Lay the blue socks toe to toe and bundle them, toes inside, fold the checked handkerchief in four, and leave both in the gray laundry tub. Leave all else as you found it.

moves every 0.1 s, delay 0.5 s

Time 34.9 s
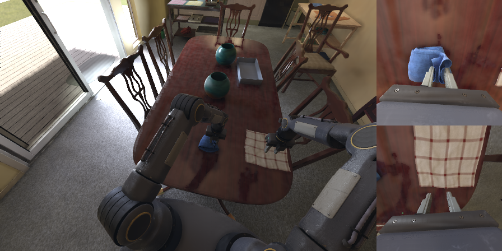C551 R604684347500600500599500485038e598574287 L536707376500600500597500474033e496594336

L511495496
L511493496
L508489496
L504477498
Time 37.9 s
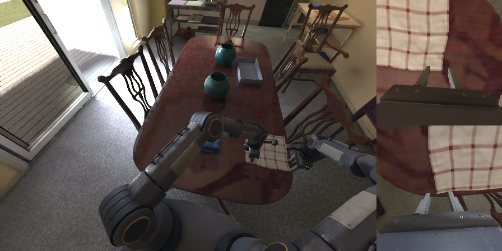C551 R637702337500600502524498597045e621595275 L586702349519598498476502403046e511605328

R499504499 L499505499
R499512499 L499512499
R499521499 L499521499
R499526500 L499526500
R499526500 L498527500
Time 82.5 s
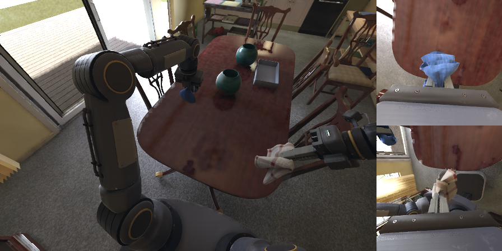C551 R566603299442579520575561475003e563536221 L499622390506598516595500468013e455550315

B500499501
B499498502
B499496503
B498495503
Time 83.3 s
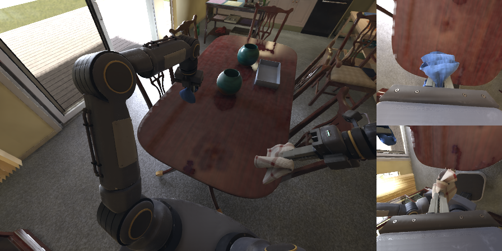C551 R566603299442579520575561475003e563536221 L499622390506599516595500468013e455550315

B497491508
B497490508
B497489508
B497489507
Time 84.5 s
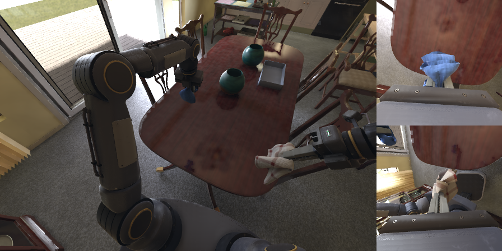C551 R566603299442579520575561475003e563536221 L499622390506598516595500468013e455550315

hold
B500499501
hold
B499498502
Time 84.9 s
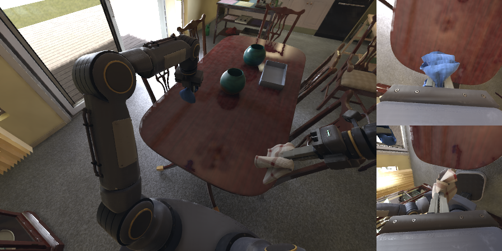C551 R565604299442579520575561475003e563536221 L499622390505598516595500468013e454550315

B499496503
B499494504
B498494504
B498493505
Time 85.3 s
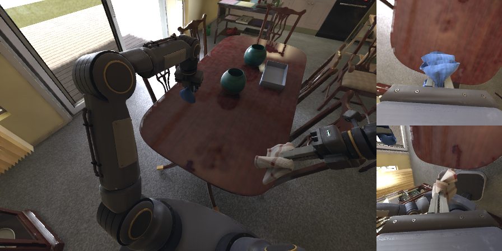C551 R566603299442579520575561475003e563536221 L499622390506598516595500468013e455550315

B497492506
B497490507
B497490507
B498490508
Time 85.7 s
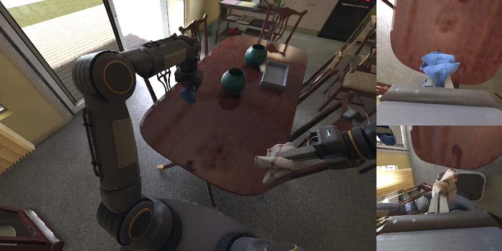C551 R566603299442579520575561475003e563536221 L499622390506598516595500468013e455550315

B497490508
B497489508
B497490507
B497490507
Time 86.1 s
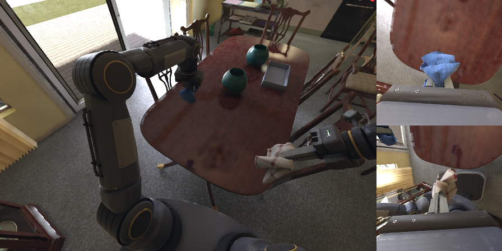C551 R566603299442579520575561475003e563536221 L499622390506598516595500468013e455550315

B497490507
B497491507
B498493506
B498493505
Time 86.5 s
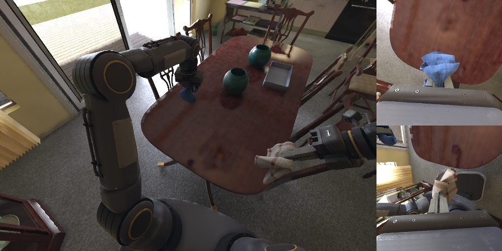C551 R566603299442579520575561475003e563536221 L499622390506598516595500468013e455550315

B499494504
B499496503
B499497502
hold
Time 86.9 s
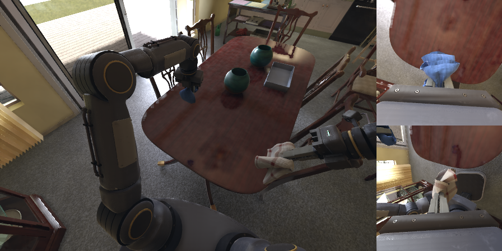C551 R565604299442579520575561475003e563536221 L499622390506598516595500468013e454550315

B500499501
B500499502
B499497503
B498496503
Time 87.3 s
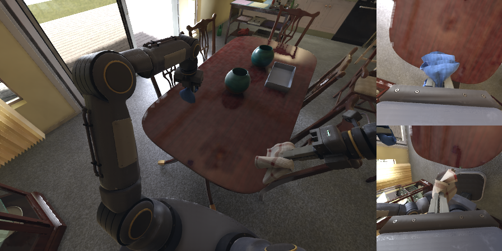C551 R565604299442579520575561475003e563536221 L499622390506598516595500468013e455550315

B498494504
B498493505
B498492506
B498491506
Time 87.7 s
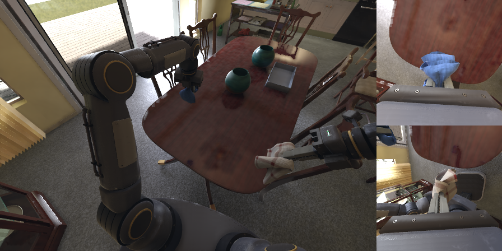C551 R566603299442579520575561475003e563536221 L499622390506598516595500468013e455550315

B497490507
B497490508
B497490508
B497489508
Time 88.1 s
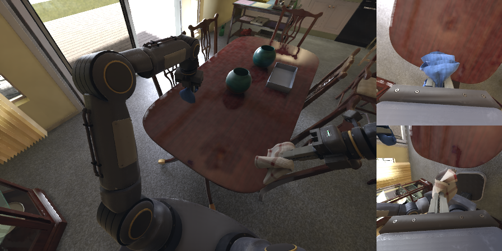C551 R566603299442579520575561475003e563536221 L499622390506598516595500468013e455550315

B497489508
B497490508
B497490507
B497491506
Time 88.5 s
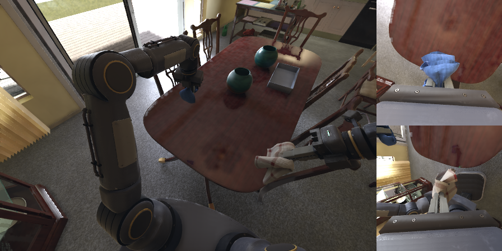C551 R566603299442579520575561475003e563536221 L499622390506598516595500468013e455550315

B498492506
B498494505
B498495504
B499496503
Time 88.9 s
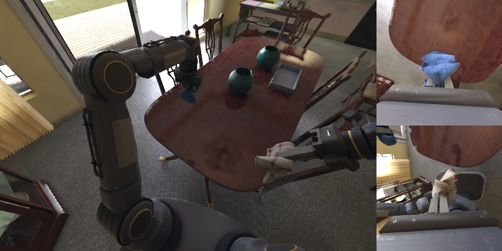C551 R565603299442579520575561475003e563536221 L499622390506598516595500468013e454550315

B499497502
hold
B500499501
B500498502
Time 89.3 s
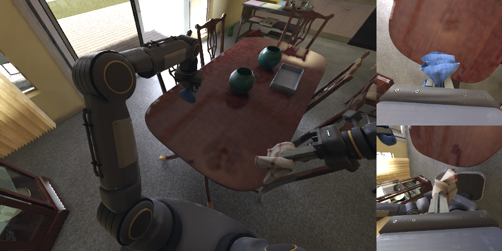C551 R565604299442579520575561475003e563536221 L499622390506598516595500468013e455550315

B499497502
B498496503
B498494504
B498493505
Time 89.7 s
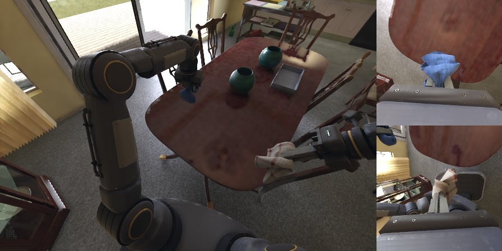C551 R565603299442579520575561475003e563536221 L499622390506598516595500468013e455550315

B498492506
B498491507
B497490508
B497489508
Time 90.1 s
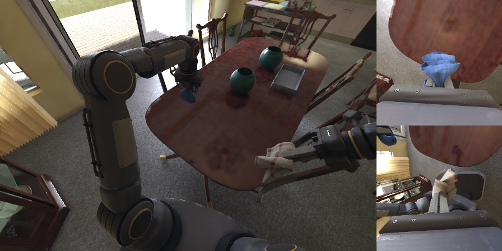C551 R566603299442579520575561475003e563536221 L499622390506598516595500468013e455550315

B497489507
B497489507
B497490508
B497490508
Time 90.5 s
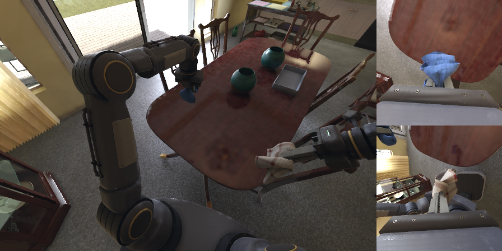C551 R566603299442579520575561475003e563536221 L499622390506598516595500468013e455550315

B497491507
B497491506
B498492506
B498493506
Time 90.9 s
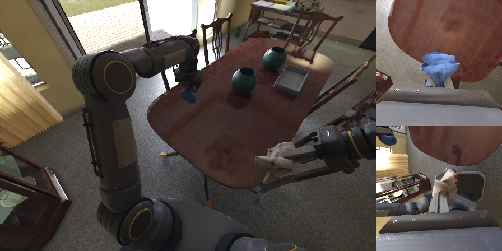C551 R565603299442579520575561475003e563536221 L499622390506598516595500468013e454550315

B498494505
B498495504
B499496502
hold
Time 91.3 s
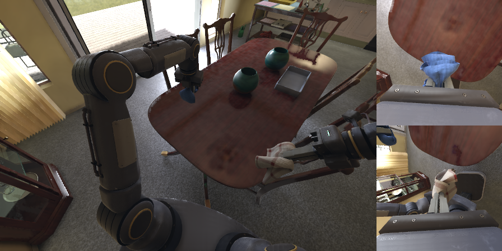C551 R566603299442579520575561475003e563536221 L499622390506598516595500468013e455550315

hold
B500499501
B500498502
B499496503
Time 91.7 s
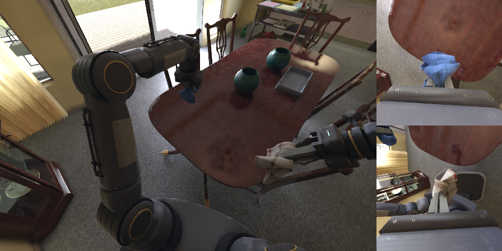C551 R565603299442579520575561475003e563536221 L499622390506598516595500468013e455550315

B498495504
B498493505
B498493506
B498491506
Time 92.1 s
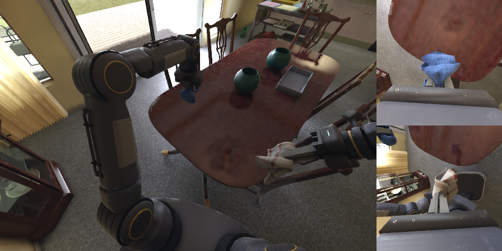C551 R566603299442579520575561475003e563536221 L499622390506598516595500468013e455550315

B497491507
B497490507
B497490508
B497490508
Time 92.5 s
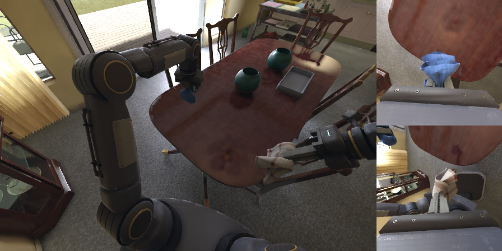C551 R566603299442579520575561475003e563536221 L499622390506598516595500468013e455550315

B497489508
B497489508
B497490507
B497491507
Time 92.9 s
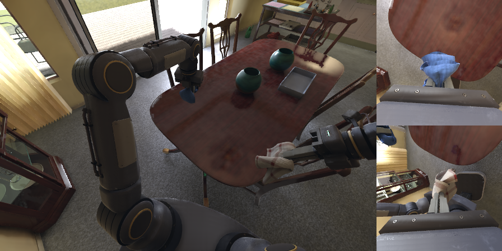C551 R566603299442579520575561475003e563536221 L499622390506598516595500468013e455550315

B497491507
B498492506
B498493505
B498494504
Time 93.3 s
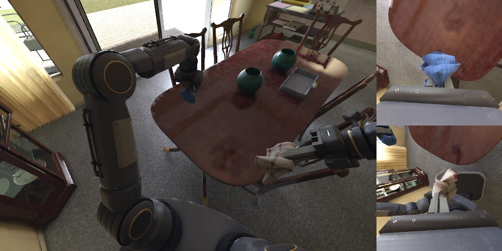C551 R565603299442579520575561475003e563536221 L499622390506598516595500468013e454550315

B498495504
B499496503
hold
hold
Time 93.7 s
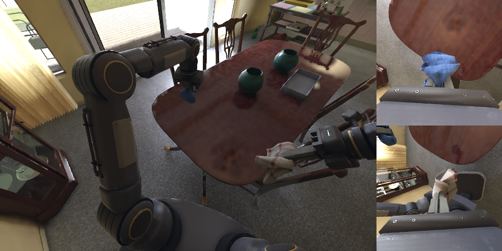C551 R566603299442579520575561475003e563536221 L499622390506598516595500468013e455550315

hold
hold
B500499501
B499498501
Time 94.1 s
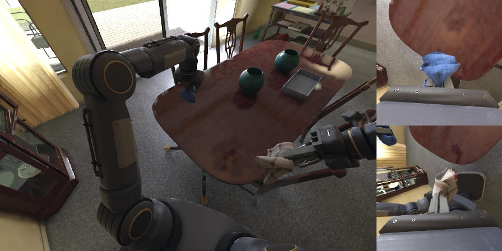C551 R566603299442579520575561475003e563536221 L499622390506598516595500468013e455550315

B499498502
B499498502
B500497502
B499496502
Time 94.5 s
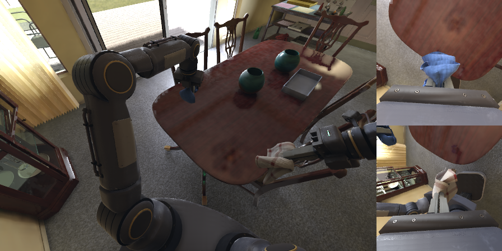C551 R566603299442579520575561475003e563536221 L499622390506598516595500468013e455550315

B499496503
B499496503
B499496503
B498495503
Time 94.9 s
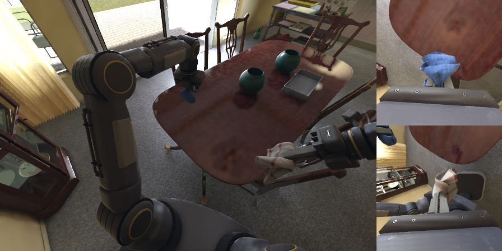C551 R566603299442579520575561475003e563536221 L499622390506598516595500468013e455550315

B498495504
B498494504
B499494505
B498494505
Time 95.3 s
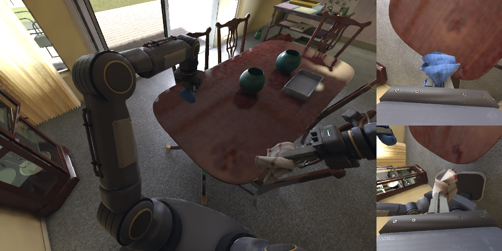C551 R566603299442579520575561475003e563536221 L499622390506598516595500468013e455550315

B498494505
B498493505
B498492506
B498492506
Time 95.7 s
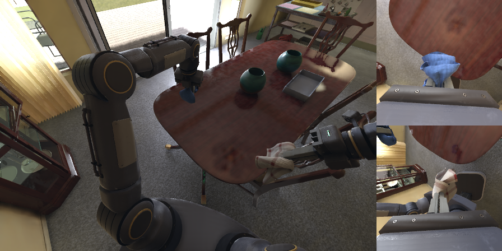C551 R566603299442579520575561475003e563536221 L499622390506598516595500468013e455550315

B497492506
B497491506
B497491507
B498490507
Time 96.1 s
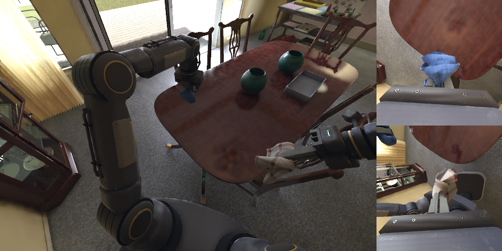C551 R566603299442579520575561475003e563536221 L499622390506598516595500468013e455550315

B498491507
B497490507
B497490508
B497489508
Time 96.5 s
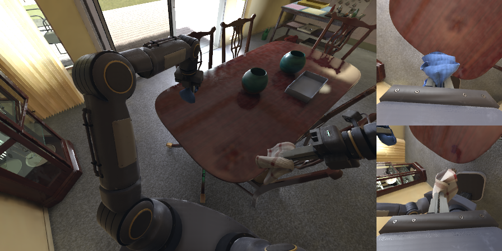C551 R566603299442579520575561475003e563536221 L499622390506598516595500468013e455550315

B497489508
B496488508
B496488509
B497488509
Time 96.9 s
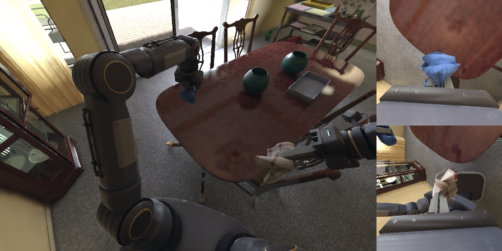C551 R566603299442579520575561475003e563536221 L499622390506599516595500468013e455550315

B497488509
B496487510
B496487510
B496487510
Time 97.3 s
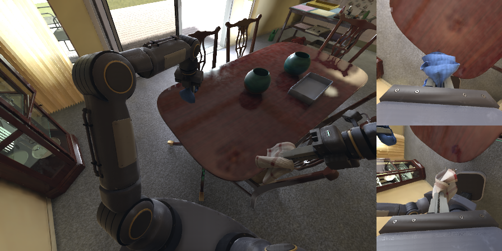C551 R566603299442579520575561475003e563536221 L499622390506599516595500468013e455550315

B496486510
B496486510
B496486510
B496486511
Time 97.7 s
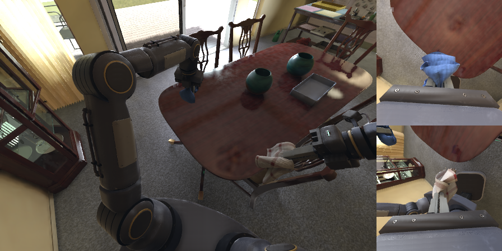C551 R566603299442579520575561475003e563536221 L499622390506599516595500468013e455550315

B496485511
B496485511
B496484511
B496485512
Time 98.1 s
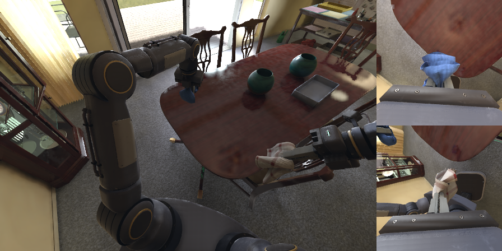C551 R566603299442579520575561475003e562536221 L499622390506598516595500468013e454550315

B495485512
B495484512
B495484511
B496483512
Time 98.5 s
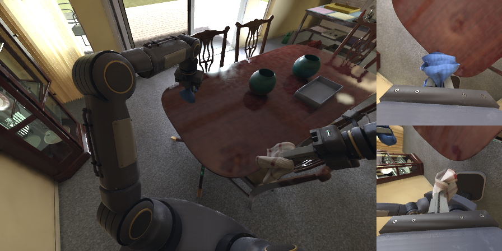C551 R566603299442579520575561475003e562536221 L499622390506598516595500468013e454550315

B496484512
B495483512
B495484512
B495483513
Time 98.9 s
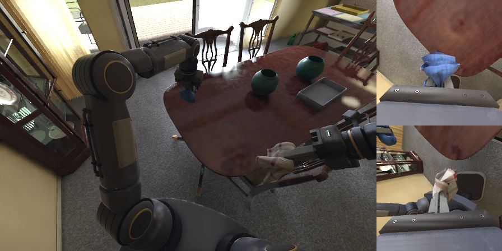C551 R566603299442579520575561475003e563536221 L499622390506598516595500468013e455550316

B495483513
B495482513
B495483513
B495483513
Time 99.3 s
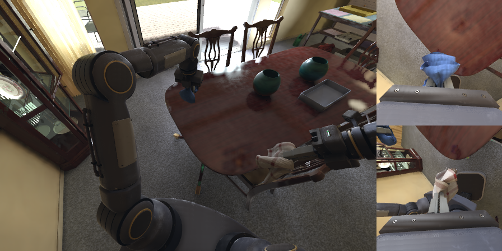C551 R566603299442579520575561475003e562536221 L499622390506599516595500468013e454550315

B495483513
B495482513
B495481513
B495482513
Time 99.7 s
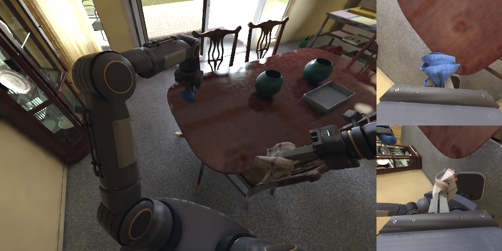C551 R566603299442579520575561475003e562536221 L499622390506598516595500468013e454550316

B495482514
B495482514
B495481514
B495482513
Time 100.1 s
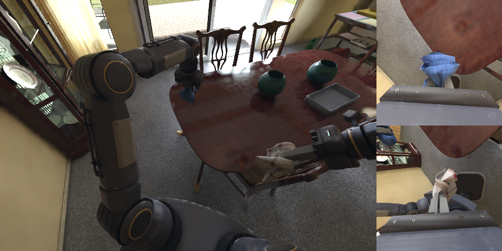C551 R566603299442579520575561475003e562536221 L499622390506598516595500468013e454550316

B495482513
B495482513
B494481514
B494481514
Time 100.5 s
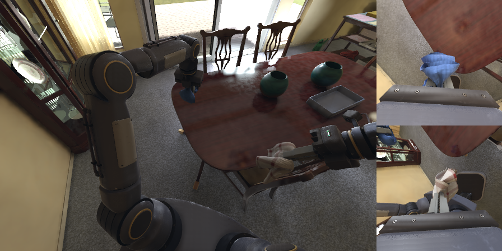C551 R566603299442579520575561475003e562536221 L499622390506598516595500468013e455550316

B495482514
B495482513
B495482513
B495482513
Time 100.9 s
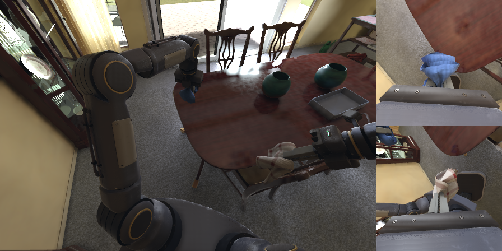C551 R566603299442579520575561475003e562536221 L499622390506598516595500468013e454550316

B495481514
B495481514
B495481514
B495482513
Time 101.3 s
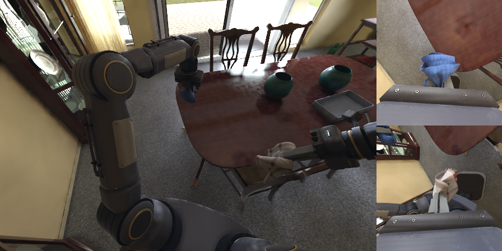C551 R566604299442579520575561475003e562536221 L499622390506598516595500468013e454550315

B495482513
B495482514
B494482514
B495483513
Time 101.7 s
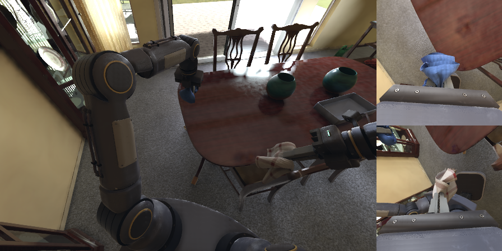C551 R566603299442579520575561475003e562536221 L499622390506598516595500468013e454550316

B495482513
B495482513
B495482513
B495483513
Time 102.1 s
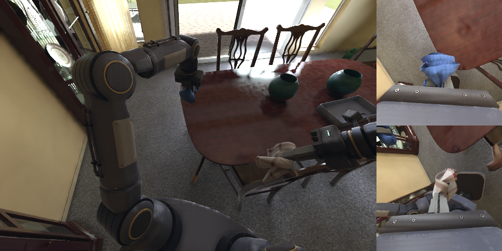C551 R566603299442579520575561475003e562536221 L499622390506598516595500468013e454550316

B495483513
B495483513
B495483513
B495483513
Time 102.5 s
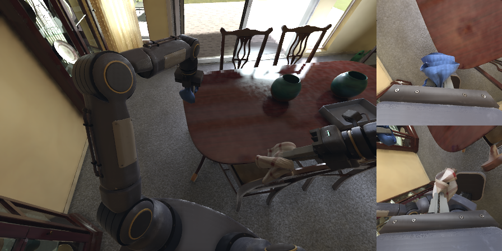C551 R565604299442579520575561475003e562536221 L499622390506599516595500468013e454550316

B495483512
B495483512
B496484512
B496484512
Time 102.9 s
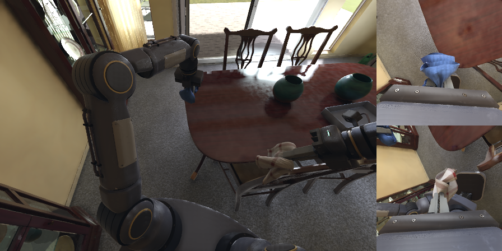C551 R566603299442579520575561475003e562536221 L499622390506598516595500468013e455550316

B496484512
B495484512
B495484511
B495485511
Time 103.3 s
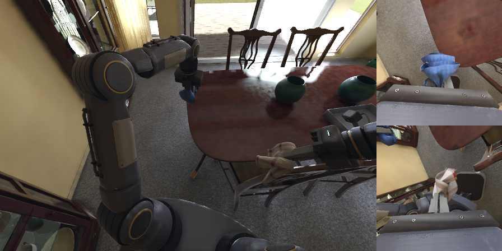C551 R566603299442579520575561475003e562536221 L499622390506598516595500468013e454550316

B496485511
B496485511
B496485511
B496486511
